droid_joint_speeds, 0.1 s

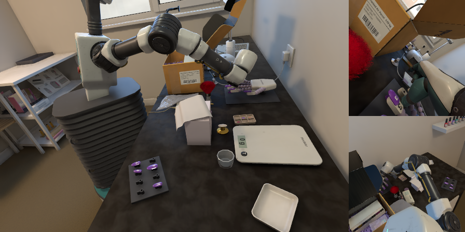R joints -39 125 71 28 64 42, 583 -401 794, 27 25 -93, 26 91 32, 63, tips 16 -6 125, 15 100 126, 6 44 74, -10 40 66, -21 39 60. Torso joints 137. Base. Camera -5 -1057 1195, 31 78 -55, 87 -46 -16

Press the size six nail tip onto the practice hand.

[-0.29, 0.07, -0.23, 0.38, 0.44, -0.20, 0.35, 0.000, 0.000, 0.000, 0.000, 0.000, 0.000, 0.000, 0.000, 0.000, 0.000, 0.000, 0.000, 0.000, 0.000, 0.000, 0.000, 0.000, 0.000, 0.00]
